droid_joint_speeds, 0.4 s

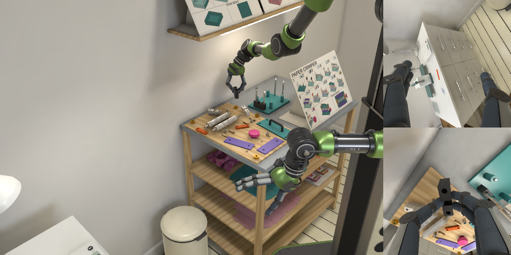R joints 77 31 45 42 -71 97, 281 -743 113, 2 8 -100, -100 9 -1, 12, tips 0 -14 144, 12 14 146, -12 15 146. L joints -5 -26 121 0 -85 0, 417 191 197, 76 -7 -65, -64 6 -76, 126, tips 0 75 145, 12 -74 147, -12 -74 147. Torso joints 837. Base. Camera 657 1027 996, -6 -85 -52, -99 10 -6

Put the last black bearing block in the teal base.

[0.03, 0.13, -0.13, -0.15, -0.42, -0.58, 1.00, 0.000, 0.000, 0.000, 0.000, 0.000, 0.000, 0.000, 0.000, 0.000, 0.00, 0.00, 0.00, 0.00, 0.00, 0.00, 0.00, 0.000, 0.000, 0.000, 0.000, 0.000, 0.000, 0.000, 0.000, 0.000, 0.000, 0.000, 0.000, 0.000]
